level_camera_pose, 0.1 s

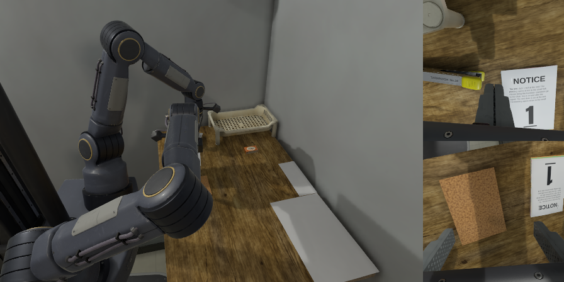R -86 540 655, -3 96 28, -8 -28 96, 101. L -78 594 876, 0 100 0, -12 0 -99, 0. Base. Camera 1572, -1 57 82, 100 3 0
R479635414497596528492472596101 L481648469500600500488500401000 B500500500

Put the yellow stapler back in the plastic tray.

L480648471507600499488500401040
